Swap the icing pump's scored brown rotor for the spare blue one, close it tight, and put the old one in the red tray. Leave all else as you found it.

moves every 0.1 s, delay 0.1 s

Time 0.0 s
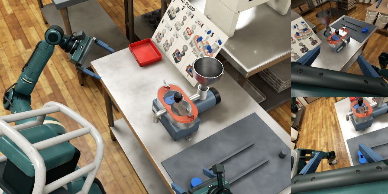C552 R536730346458563565588511546110e541738251 L463712454582556485462532413110e377732426

hold
B500501500
B502505500
B503511501
B505517502
B506522502
B508526502
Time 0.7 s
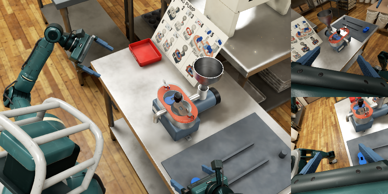C552 R535730351458563565588511546110e541738256 L462712458582556485463532413110e376732430

B509530503
B510533503
B510535503
B511536503
B511537504
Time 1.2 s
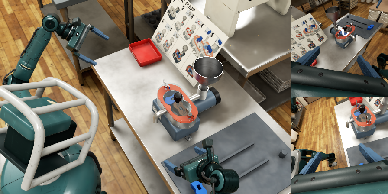C552 R530730370457563565588511547110e536738277 L455712477582556486464532412110e369732450

B511537504
B510536503
B510534503
B509531503
B508528503
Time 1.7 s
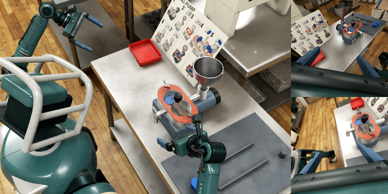C552 R525730389456563564587511548110e533738294 L449712495582556487465532412110e364732464

B507524502
B506520502
B504515501
B503509501
hold
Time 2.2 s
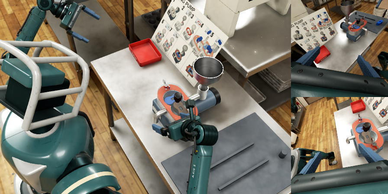C552 R521730402456563564587511549110e530738307 L445712507582556488465532412110e360732476

hold
hold
hold
hold
hold
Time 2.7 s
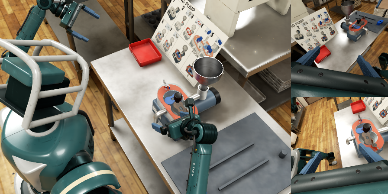C552 R521730402456563564587511549110e530738308 L445712508582556488465532412110e360732477

hold
R501500501499502500460 L504501498502503499460
R502500502498504501460 L509502495505506498460
R505501504496507501460 L515503492508510497460
R507501506494510502464 L519503489510514496462
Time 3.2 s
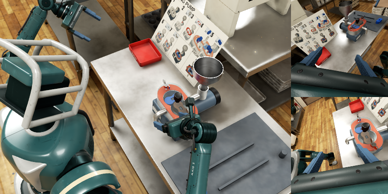C552 R521730403458564564588513545091e530738308 L447712506582555486461537416093e360732477

R507501507493512502500 L523504486513518495500
R507502508493513502500 L527506485516520493500
R508502507493513502500 L529506483519523491500
R508502507492513503500 L531506482520525489500
R508501507492513503500 L531507482521526488500
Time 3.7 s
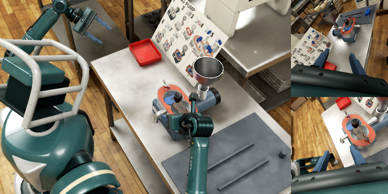C552 R526731407470571564595521522060e532734310 L461715498581551470442562448060e363729481

R508502507493513502500 L530508482522527487500
R508502507493512502500 L529507483522528485500
R508502506492512502500 L528507483522528484500e526501512
R508501507492513502500 L528507484523528483500e538516510
R508502507493513502500 L527507484524528483500
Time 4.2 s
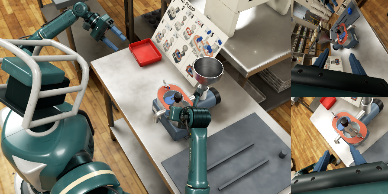C552 R530732410481579559596526496060e534730315 L476719489573547450450586508060e372724487

R507502506493513502500 L526507484524529482500
R508502506492513502500 L525508484524529482500
R508502506492513502500 L525509484524530481500
R507501506493513502500 L524509485524530481500
R507501506493513502500 L523509486524531480500
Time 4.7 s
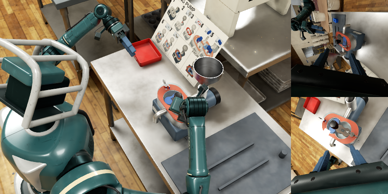C552 R534733413491586551591528469060e536726322 L490723480557550435499580560060e397734489

R507501506493513502500 L522509487524531480500
R508502506492513502500 L522510487524532480500
R507502506492513502500 L521510488524532480500
R507502506493513502500 L521510488524533480500e531485499
R507502505493512502500 L520510489524534480500e527481500
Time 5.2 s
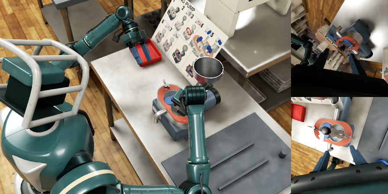C552 R538734417498592539580525445060e537722330 L502728473537562430562539568060e419733488

R506503505492512503500e500489514 L519510491523535481500e525478500
R507504506492513502500e501485512 L518511491523535482500e523476500
R507504506493513502500e501485512 L518511492523536483500e523477497
R506505505493513502500e500485511 L518510492523536484500e525480494
R506506505492513502500e500485512 L517510493523536486500e523477494
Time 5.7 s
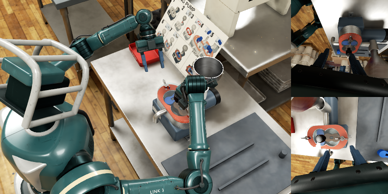C552 R542735419502596527563520425060e537716337 L511734468517580442598492518060e433722487

R506506505492513502500e498488514 L517511494523537487500e522479493
R506507506493513502500e497492515 L516510495523537489500
R506507506493513502500e497489514 L516510495523537491500
R506507505493512502500e497486514 L515509496522535494500
R506507505493512502500 L513508497520532496500
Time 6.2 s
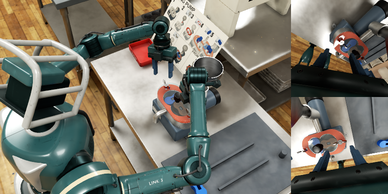C552 R545739422503599512543510410060e536709344 L520739465505596472582480447060e445712482

R506507505493512502500 L511507498518528498500
R505507505493512502500e494492516 L509506498515523499500
R504505504495509501500e496491512 L507504499511516500500e508491494
R503503503497506501500e497493507 L505503499508511500500e505488497
L502501499504506500500e501489500
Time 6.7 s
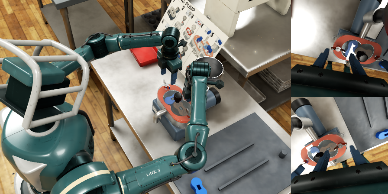C552 R547742424500600501524500403060e534704352 L525742464500600498552498415060e453708477

hold
hold
L500500500500500500500
L499500500
R502503497 L495502501
R505507494 L489506503
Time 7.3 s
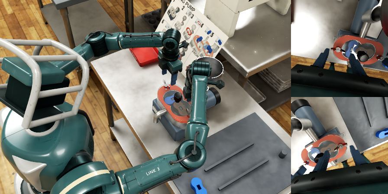C552 R548743425500600500523500403060e533704353 L525743464500600500549500413060e452705477

R508513492 L482512505
R509518491 L479517505
R506522493 L484522504
R501521497 L495523502
R490513498 L509515503
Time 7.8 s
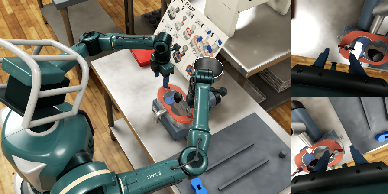C552 R551750421500600500523500403060e535708349 L517749466500600500549500413060e445710482

R480504496 L520505505
R478500488 L522499512
R482500481 L518499519
R495500477 L505499524
R508499477 L492499524
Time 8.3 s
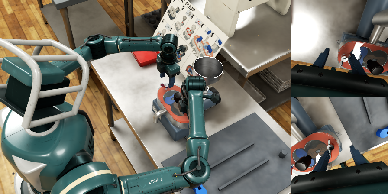C552 R543753416500600500523500403060e536711343 L525753471500600500549500413060e451710478

R519499483 L481499517
R525500494 L475500505
R526500506 L475501493
R522500514 L479501484
R511499522 L490500476
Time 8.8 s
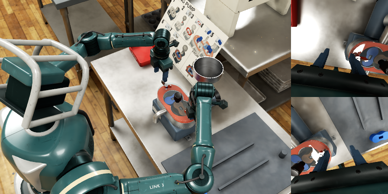C552 R552753411499600500523500403060e538711338 L516753476500600500549500413060e442711484

R498499525 L502499474
R486499521 L515499480
R478500512 L523500489
R474500500 L526500501500500500500
R475500491 L524500512
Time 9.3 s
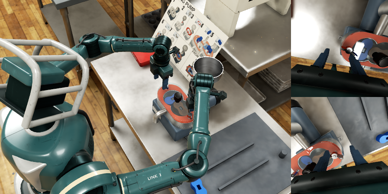C552 R550753420500600500523500403060e535709348 L518753467500600500549500413059e446712481

R484500481 L515499522
R494500475 L504499526
R508500477 L491499522
R520500483 L480500515
R526500494499500500500 L474500504e476502517
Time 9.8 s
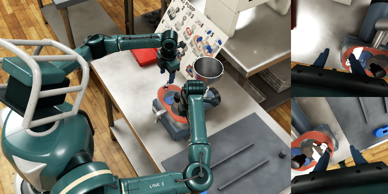C552 R544753412500600501523501403060e538711338 L524753475500600500549500413060e449710479

R526499504 L475500493e476501515
R521499515 L481500482
R512499522 L489501476
R498500524 L504501476
R486500521 L517500481
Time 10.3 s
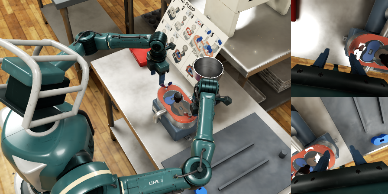C552 R554753415499600500523500403059e536709344 L513753471500600501550500413059e441711485

R478500513 L525500491
R475500502 L526500503
R476500490 L522499514
R482500481 L515499522
R495500476 L502499525
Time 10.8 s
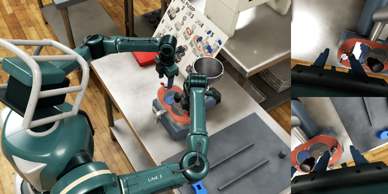C552 R545752419500600500523500403060e536710346 L524753469499600500549500413060e450710479

R509500476 L489500522
R519500483 L479500514
R525500494 L474500502
R525499506 L475500490
R522499514 L481500482
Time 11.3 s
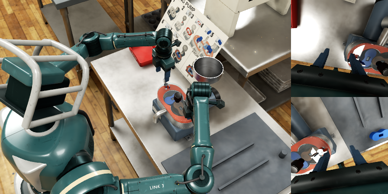C552 R549752410500600500524500403060e538711337 L518752477500600500549500413060e444711483

R511500522 L493500476
R498500525 L506500475
R486500520 L518500482
R477500512 L525500492
R474500500 L525499505
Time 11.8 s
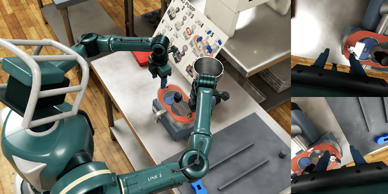C552 R552752419500600499523499403060e535709348 L517753467500600501549501413059e445712482

R475500491 L522499515
R484500481 L511499523
R494500475 L501499526
R508500477 L487499521e485497512
R520500484 L477500512
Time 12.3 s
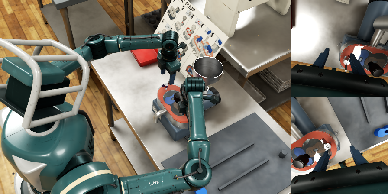C552 R543752413500600500523500403060e538711338 L524752475500600500549500413060e449709480

R526499494 L474501500
R526499505 L477501489
R520499515 L484500480
R512500523 L493500475
R498500524 L507500477
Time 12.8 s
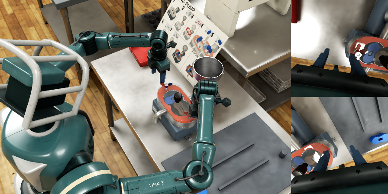C552 R554752413499600500523500403060e537709341 L514752473500600501550500413059e441711485

R486500521 L519500483
R477500511 L526500494
R474500501 L526500506
R476500489 L520499517
R482499482 L512499522
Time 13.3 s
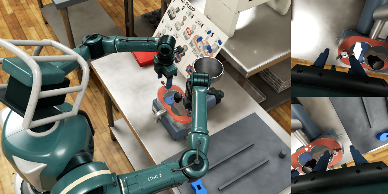C552 R547752420500600500523500403060e535709347 L522752467499600500549500413060e449711479

R490500486 L506499516
R497501496 L502500504
R505502510 L498502490
R510503519 L495504480
R511503521 L495504478
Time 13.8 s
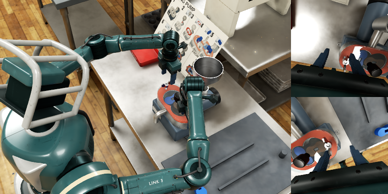C552 R543752417500600500523500403060e536710343 L525752472500600500549500413060e451710478

R509502517 L496503482
R505501509 L498501489
R502500503
hold
R500500500500500500494 L500500499500500500494
